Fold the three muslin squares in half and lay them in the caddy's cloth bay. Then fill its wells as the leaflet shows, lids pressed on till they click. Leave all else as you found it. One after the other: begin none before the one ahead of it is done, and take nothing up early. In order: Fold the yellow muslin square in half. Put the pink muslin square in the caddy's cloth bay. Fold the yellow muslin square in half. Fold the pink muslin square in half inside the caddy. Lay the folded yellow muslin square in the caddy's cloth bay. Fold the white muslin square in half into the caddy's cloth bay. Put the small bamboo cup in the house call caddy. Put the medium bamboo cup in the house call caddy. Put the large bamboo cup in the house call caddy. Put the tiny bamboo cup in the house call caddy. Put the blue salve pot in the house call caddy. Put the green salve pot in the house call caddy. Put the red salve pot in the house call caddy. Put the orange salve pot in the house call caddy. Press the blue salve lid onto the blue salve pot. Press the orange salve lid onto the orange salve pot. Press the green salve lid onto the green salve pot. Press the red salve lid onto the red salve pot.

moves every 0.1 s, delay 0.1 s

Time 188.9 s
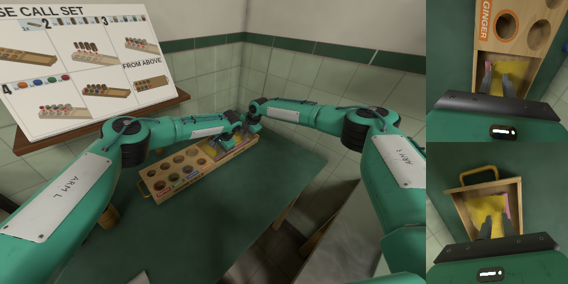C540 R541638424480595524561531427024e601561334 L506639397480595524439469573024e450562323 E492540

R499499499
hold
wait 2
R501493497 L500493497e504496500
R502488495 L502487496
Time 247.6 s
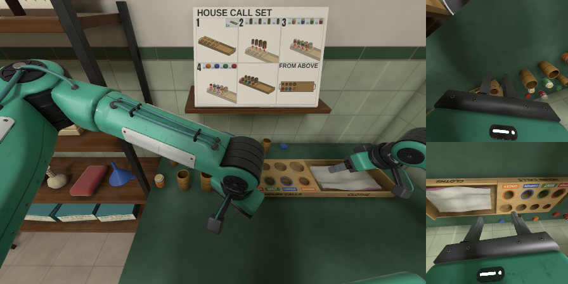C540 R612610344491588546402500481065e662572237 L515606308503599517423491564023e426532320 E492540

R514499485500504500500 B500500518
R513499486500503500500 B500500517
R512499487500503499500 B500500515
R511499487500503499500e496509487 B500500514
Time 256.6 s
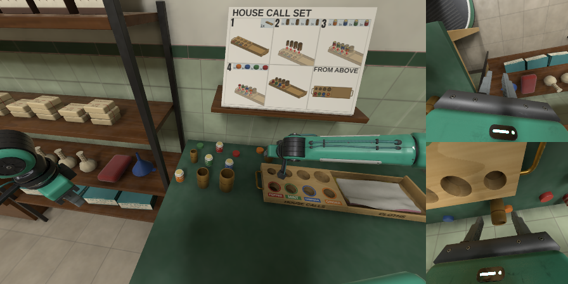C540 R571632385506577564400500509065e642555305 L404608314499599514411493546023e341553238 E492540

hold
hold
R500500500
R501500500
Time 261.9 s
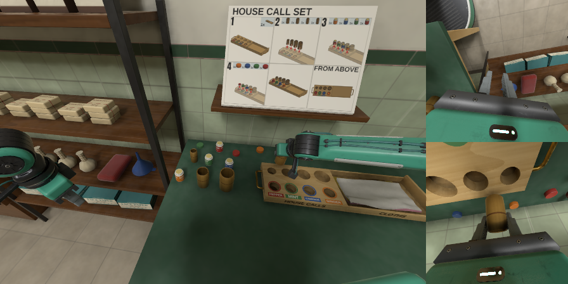C540 R578627380506577564400500509041e648554295 L404608314499599514411493546023e341552238 E492540

R509500480
R506503486
R504504489
R504504490
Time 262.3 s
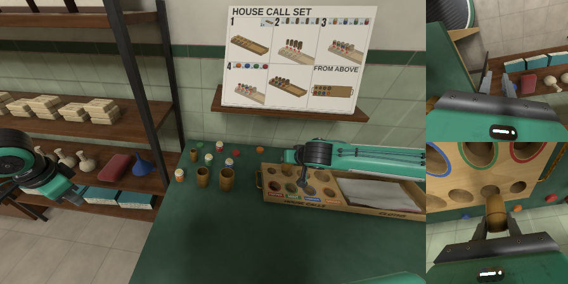C540 R582627372506577564400500509041e653556288 L404607314499599514411493546023e341552238 E492540

R503502493
hold
hold
hold
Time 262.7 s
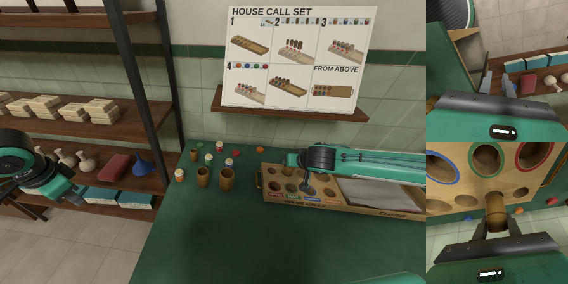C540 R583628369506577564400500509041e654557285 L404608314499599514411493546023e341552238 E492540

R501500497
R502502494
R502503495
R501504497
R500504499
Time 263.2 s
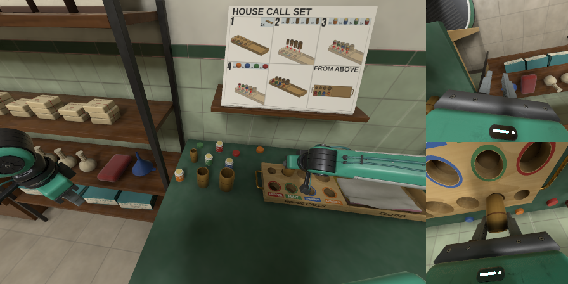C540 R584629368506577564400500509041e654558284 L404608314499599514411493546023e341552238 E492540

R500504499
hold
hold
hold
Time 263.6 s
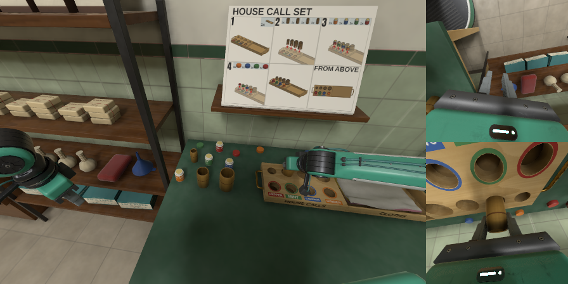C540 R584631368506577564400500509041e654558284 L404608314499599514411493546023e341552238 E492540

R500500501
R499501504
Re495496508
hold
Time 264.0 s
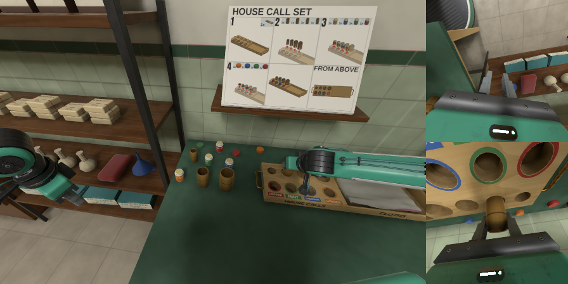C540 R584631369506577564400500509041e654558286 L404608314499599514411493546023e341552238 E492540

hold
hold
R500499499
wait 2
R500503499
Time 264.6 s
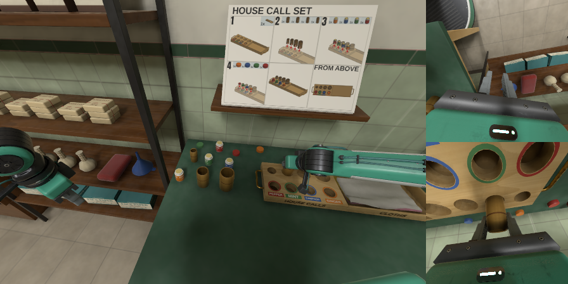C540 R583631369506577564400500509041e653556286 L404607314499599514411493546023e341552238 E492540

R500506499
R500507499
R500507499
R500507499e500506502
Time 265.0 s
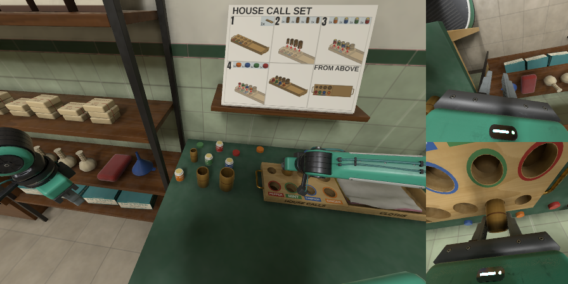C540 R583633369506577564400500509041e653557287 L404607314499599514411493546023e341552238 E492540

R500507499e498508503
R501504499e500505501
hold
hold
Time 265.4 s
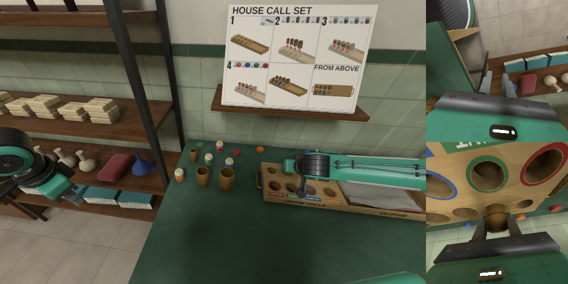C540 R583636369506577564400500509041e653559287 L404607314499599514411493546023e341552238 E492540

hold
hold
R500500499500500500515
hold
hold
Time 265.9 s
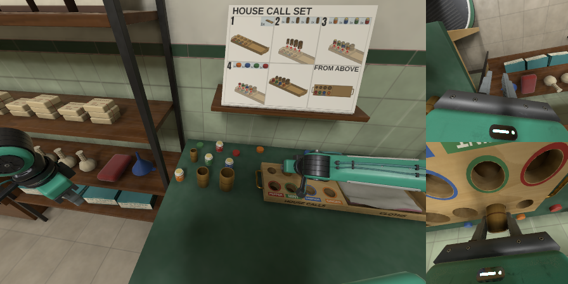C540 R583636369506577564400500509051e653560287 L404607314499599514411493546023e341552238 E492540

hold
R500493496
R499485490
R499476485
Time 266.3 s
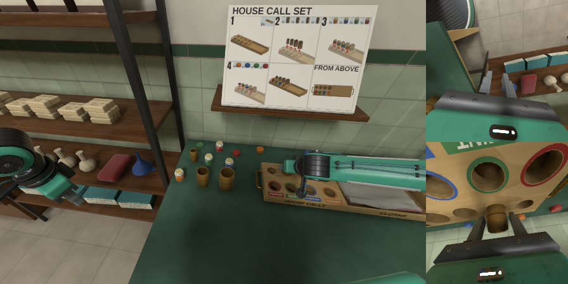C540 R583635368506577564400500509056e653559287 L404607314499599514411493546023e341552238 E492540

R498470481
R498475485
R499487492
hold
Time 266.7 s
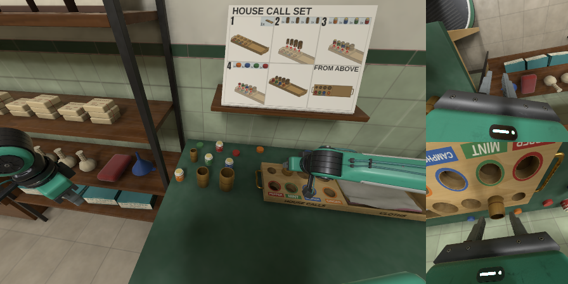C540 R583625362506577564400500509056e656559280 L404607314499599514411493546023e341552238 E492540

hold
R500499499
R493497494
R480494486500499500500
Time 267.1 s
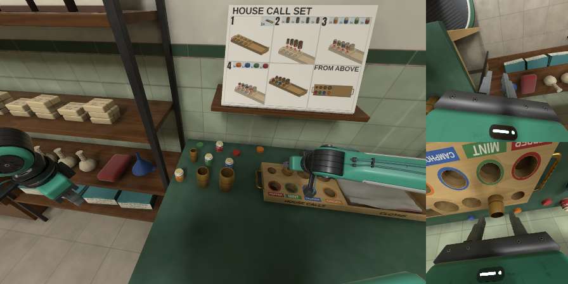C540 R583625362506577564400500509056e656559280 L404607314499599514411493546023e341552238 E492540

R470492480
R467491477500498500500e490493522
R467491477e487492526
R468491478500498500500e486493527
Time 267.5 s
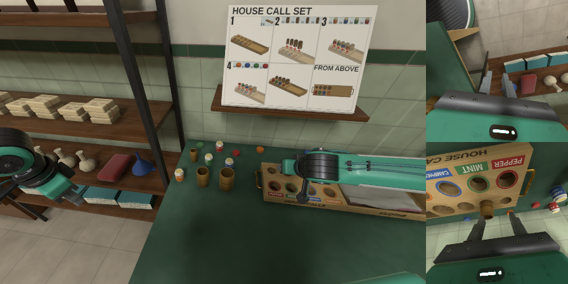C540 R572622355505577564400500508056e654557286 L404607314499599514411493546023e341552238 E492540

R465493480500498500505e479492535
R460498485500498500500
R455500489500498500508
R453502491500498500500
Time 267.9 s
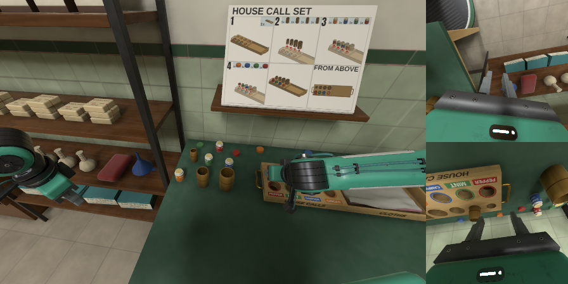C540 R557619347503576564400500505061e645554301 L404607314499599514411493546023e341552238 E492540

R453501491500497500505e452497548
R453501490e451498545
R454500490500497500504e451501539
R455501490e449503535
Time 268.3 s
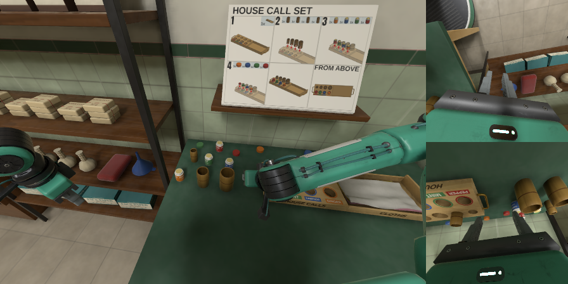C540 R537620343501576564400500502070e625553321 L404607314499599514411493546023e341552238 E492540

R457502494500498501500e450503529
R460504500500498501500e457503523
R463506505
R464507507500498500500
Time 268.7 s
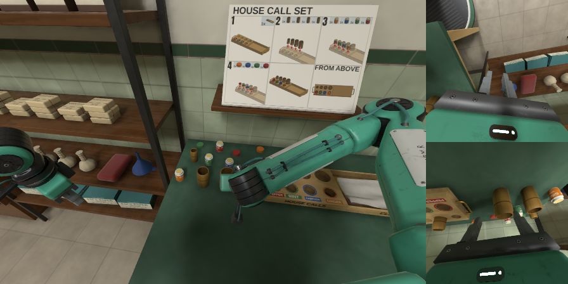C540 R519621341499577564400500499074e605555334 L404607314499599514411493546023e341552238 E492540

R464507507
R463507506e463506512
R463506506500499500500e463504510
R463506506500498500500e465504508
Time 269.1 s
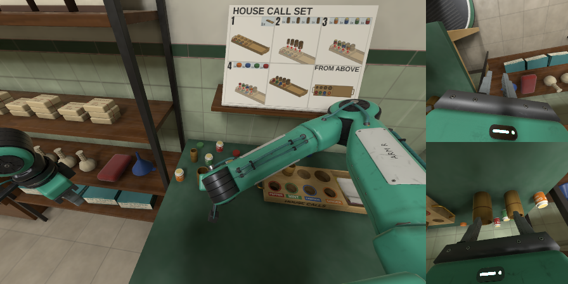C540 R503625344498577564400500497074e588558339 L404607314499599514411493546023e341552238 E492540

R471505505
R487501502
R499500500
R502499499
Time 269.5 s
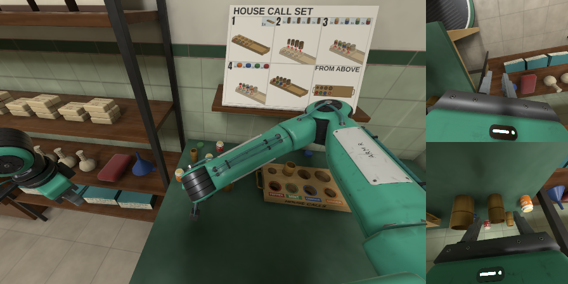C540 R492627346498577564400501496074e577560342 L404607314499599514411493546023e342552238 E492540

hold
hold
hold
hold
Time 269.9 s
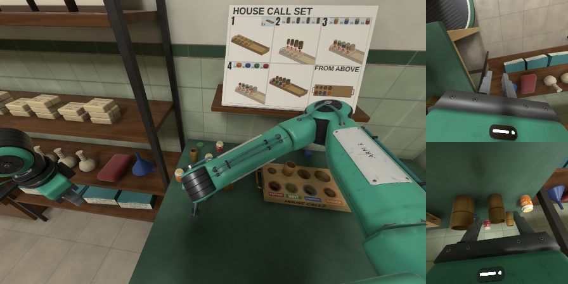C540 R492627346497577564400500495074e577560342 L404607314499599514411493546023e341552238 E492540

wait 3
R502499500
hold
R502499499
hold
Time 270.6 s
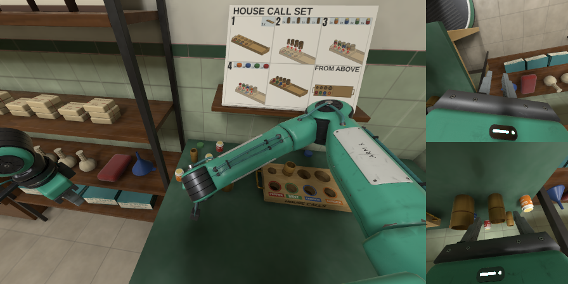C540 R492627347497577564400500495074e578560342 L404607314499599514411493546023e341552238 E492540

hold
hold
Re504516499
Re510532498
Re511541496
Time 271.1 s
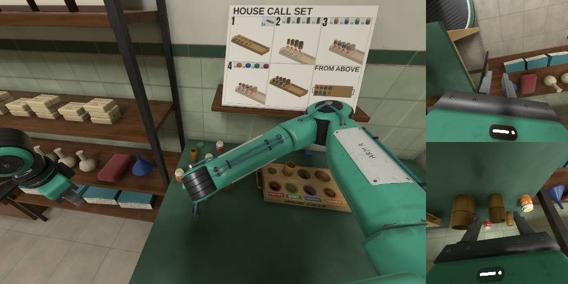C540 R492627346497577564400501495074e578562342 L404607314499599514411493546023e342552238 E492540

Re508542494
Re506540493
Re505538492
Re503539490
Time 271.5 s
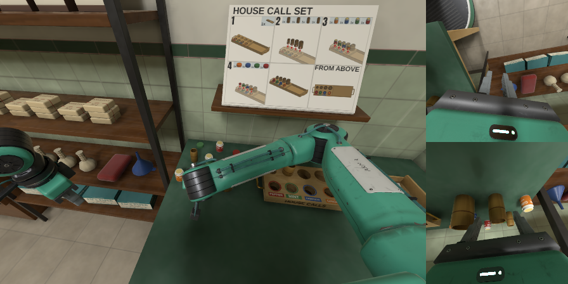C540 R492627346497577564400500495074e582579339 L404607314499599514411493546023e341552238 E492540

Re502529492
hold
hold
hold
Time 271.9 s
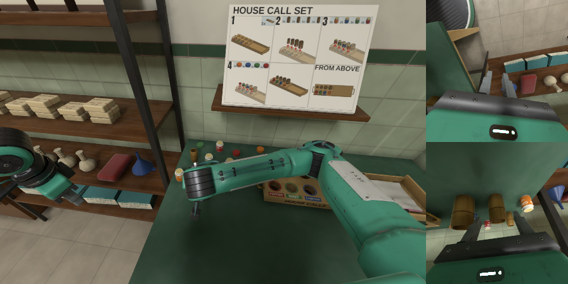C540 R492627346497577564400500495074e583590336 L404607314499599514411493546023e341552238 E492540

R501503506
R501507512
R501509515501500501500
R501508515
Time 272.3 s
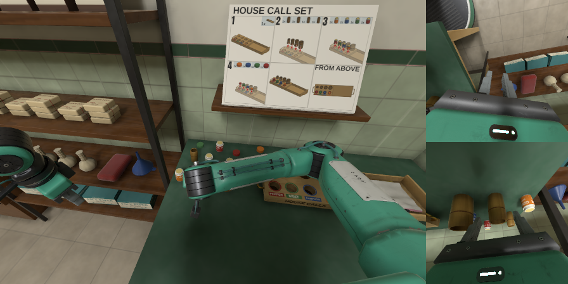C540 R492628349497577564400500495074e584590336 L404607314499599514411493546023e341552238 E492540

R501508515
R502508515
R501509515
R501508514
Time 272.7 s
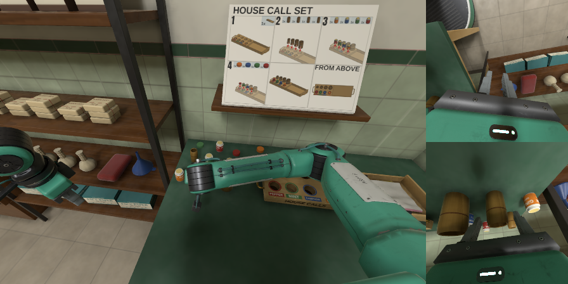C540 R492632356497576564400500495074e586591335 L404607314499599514411493546023e341552238 E492540

R501505508
hold
hold
hold
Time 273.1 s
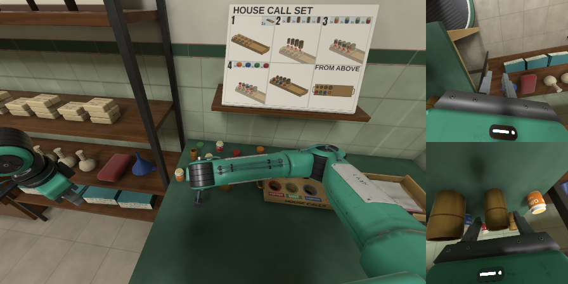C540 R492635360497576564400500495074e586592335 L404607314499599514411493546023e341552238 E492540

hold
R501499499500500500497
hold
R501499499500500500497
hold
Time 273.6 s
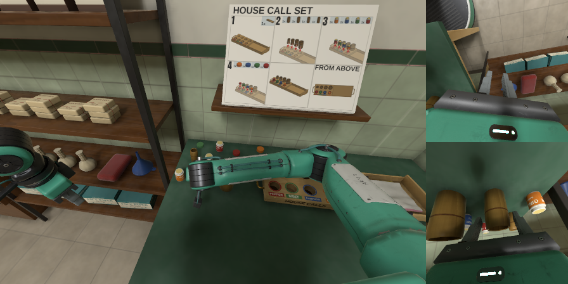C540 R492634360497576564400500495071e586592335 L404607314499599514411493546023e341552238 E492540

R501499499501500500497
hold
R501499499500500500497
hold
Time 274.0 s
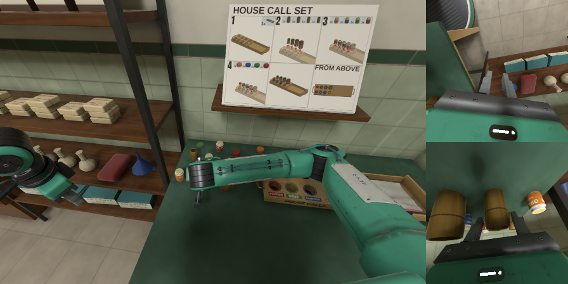C540 R492634360497576565400500495065e586592335 L404607314499599514411493546023e341552238 E492540

R501499499500500500497
hold
R501499499500500500497
hold
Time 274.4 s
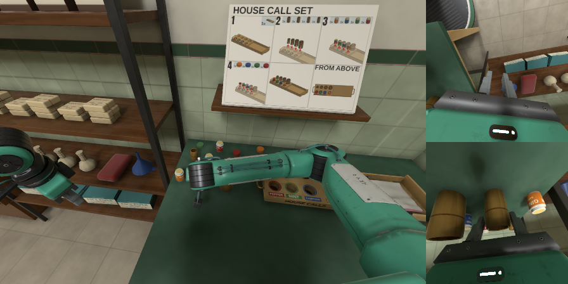C540 R492634359497576565400500495059e586592335 L404607314499599514411493546023e341552238 E492540

R501499500500500501497
hold
R501499499500500500497
hold
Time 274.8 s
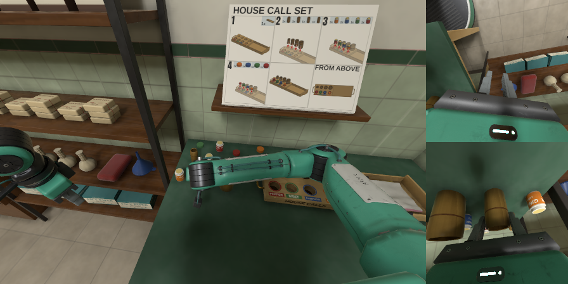C540 R492634360497576565400499495053e586592335 L404607314499599514411493546023e341552238 E492540

R501499499500500500497
hold
R501500499500500500497
hold
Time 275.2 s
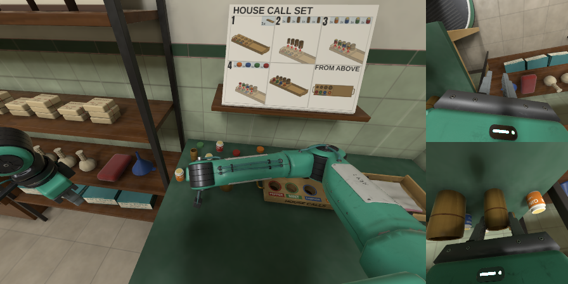C540 R492634360497576565400500495048e586592335 L404607314499599514411493546023e341552238 E492540

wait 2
R501491495e499494502
R502483489e499491503
R504480479e500494502
R508482471500499500500e502498500
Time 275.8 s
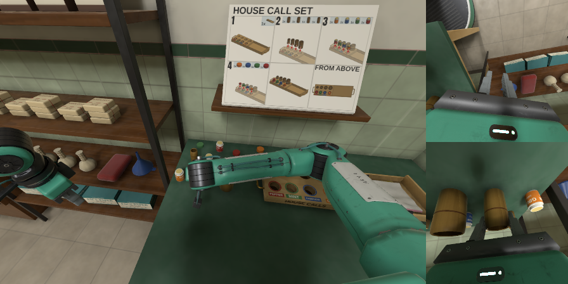C540 R492631357497576564400500495048e586590335 L404607314499599514411493546023e341552238 E492540

R509483468e503497501
R512484468500499500500e504498500
R520489476500499500500e514498497
R530493485500498500500e529495493
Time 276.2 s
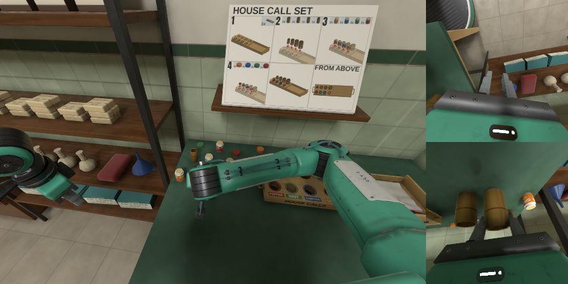C540 R495624345496576564400500494048e587589336 L404607314499599514411493546023e341552238 E492540

R535495490500498500500e538494490
R536496490500498500500e539493488
R535496490500498500500
R536496492500497500500
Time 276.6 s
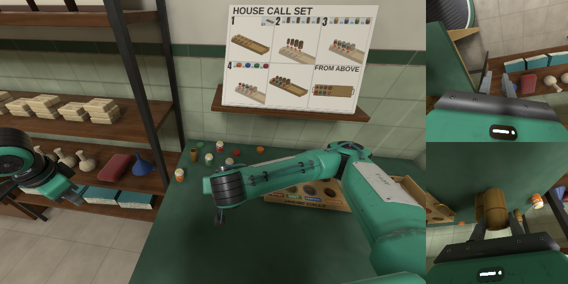C540 R509622340494576564400500491048e600587332 L404607314499599514411493546023e341552238 E492540

R541496500500496500500
R547497509500496500500e562483464
R551497515500496500500e563479456
R551498516500496500500e561479450
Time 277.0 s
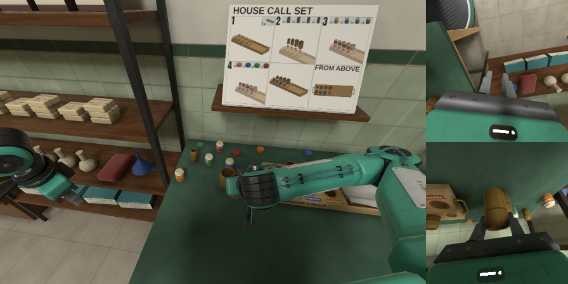C540 R525621340490576564401500485048e622582321 L404607314499599514411493546023e341552238 E492540

R550498515500495500500e556479445
R550497514501495500500e549480442
R548497510501495500500e542480442
R546499505500494500500
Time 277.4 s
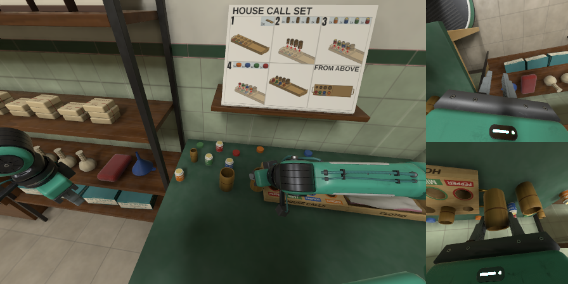C540 R546620347486576563402500479048e646573298 L404607314499599514411493546023e341552238 E492540

R545499502500493500500
R545499501500493500500
R545499502501493500500
R545499502501493500500
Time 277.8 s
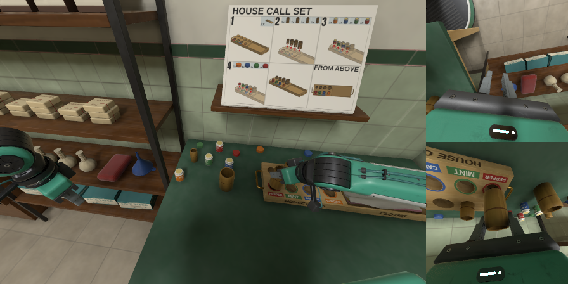C540 R565620349480576561405499469048e659565274 L404607314499599514411493546023e341552238 E492540

R545499502500493500500
R543499503500493499500
R534500509500493499500
R524502515500493500500
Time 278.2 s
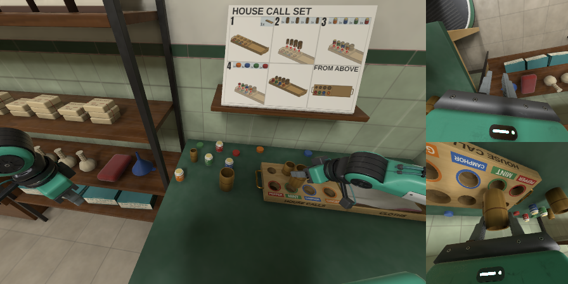C540 R584620351473576559409500460048e663559254 L404607314499599514411493546023e341552238 E492540

R519503519500493500500
R518503519501493500500
R518502519501493500500
R518502518500493499500
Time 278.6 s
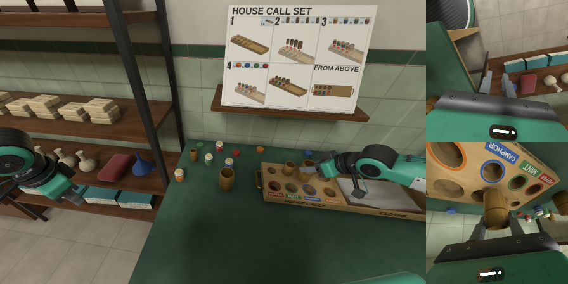C540 R593622358467576556413499450048e663558252 L404607314499599514411493546023e341552238 E492540

R512504516500495499500
R507506513500497500500
R503505507
hold
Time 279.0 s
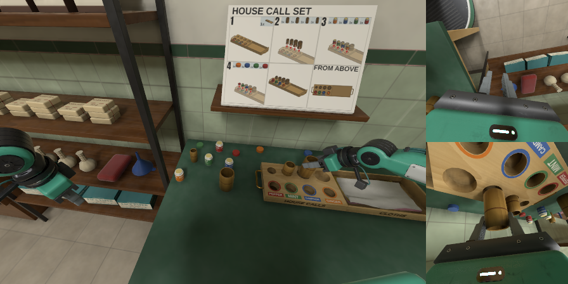C540 R598624365463576553417499444048e662560256 L404607314499599514411493546023e341552238 E492540

hold
hold
hold
hold
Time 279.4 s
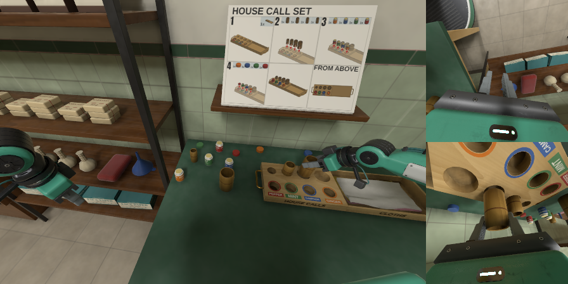C540 R599625366463576553417499444048e662560257 L404607314499599514411493546023e341552238 E492540

hold
hold
R498498499
hold
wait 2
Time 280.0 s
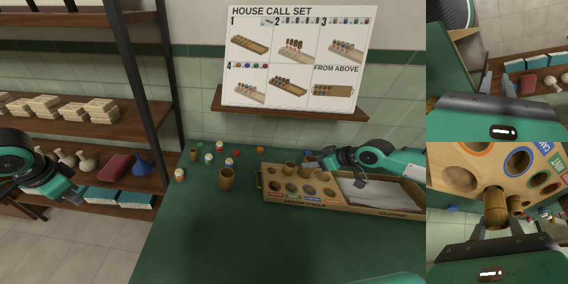C540 R598624366463576553417499444048e662560257 L404607314499599514411493546023e341552238 E492540

R498500499
R497501499
R498503499
R499504499
R500505499
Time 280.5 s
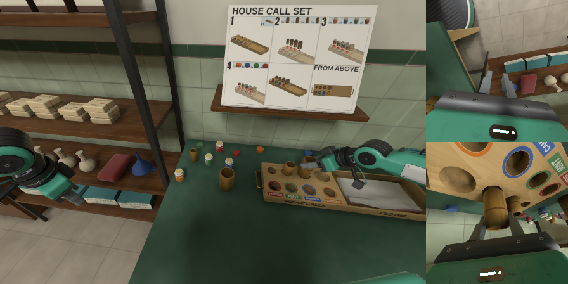C540 R597626366463576553417499444048e662560258 L404607314499599514411493546023e341552238 E492540

R500505499
R500506499
R499507499
R499508499
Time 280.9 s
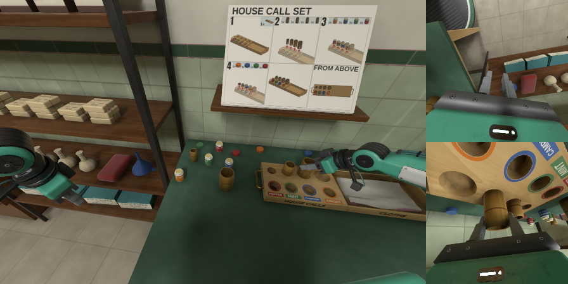C540 R598628366463576553417500444048e662561258 L404607314499599514411493546023e341552238 E492540

R499508499500499500500
R499508499
R499507499
R499504499
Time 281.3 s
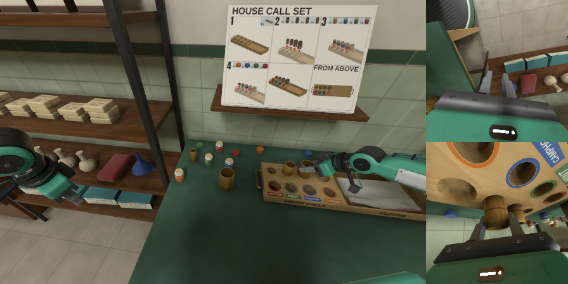C540 R598632366463576553418500443048e662561259 L404607314499599514411493546023e341552238 E492540

hold
hold
R499499499500500500511
hold
hold
